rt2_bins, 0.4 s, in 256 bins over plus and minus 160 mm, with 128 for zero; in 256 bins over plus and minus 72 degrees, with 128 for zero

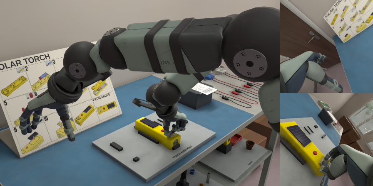R 467 -180 54, 1 0 -100, -39 -92 0, 0, tips 15 31 90, 16 47 91, 6 37 62, -9 34 56. L 633 203 242, 0 0 -100, -100 0 0, 81, tips 13 10 103, 18 -89 104, 3 -89 105, -11 -90 102. Base. Camera 258 658 602, 33 -84 -43, -93 -38 3

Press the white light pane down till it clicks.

0 127 130 116 128 128 128 254 128 128 128 128 128 128 128 128 128 128 128 128 128 128 128 128 128 128 0 128 128 128 128 128 128 128 128 128 128 128 128 128 128 128
